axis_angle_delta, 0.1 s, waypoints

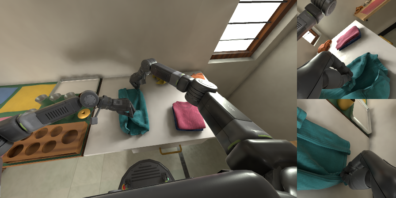R 629 -5 872, 14 -12 -98, 30 95 -7, 0, tips 15 46 123, 22 50 125, 3 49 126, -13 47 122, -27 49 109. L 385 48 893, 1 -27 -96, -4 96 -27, 0, tips 15 -48 124, 23 -53 127, 7 -48 123, -12 -47 122, -28 -49 109. Base. Head -8 48. Camera 90 -9 1380, 63 -9 -77, -14 -99 1

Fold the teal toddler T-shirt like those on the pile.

right position: -0.1 0.9 -1.2; rotation: 0.80 -0.33 0.50 2.7; thumb: 0.6 3.8 -2.5; index: -0.4 -2.5 -1.3; middle: 0.2 -1.2 -0.7; ring: 0.0 0.1 0.0; little: 0.0 0.1 0.0
left position: 0.1 1.6 -2.2; rotation: 1.00 0.07 0.01 1.4; thumb: 0.6 -4.0 -2.6; index: -0.5 2.8 -1.4; middle: -0.2 0.9 -0.5; ring: 0.0 0.0 0.0; little: 0.0 0.0 0.0
base: 0.0 0.0 0.0
head: -0.4 -0.1
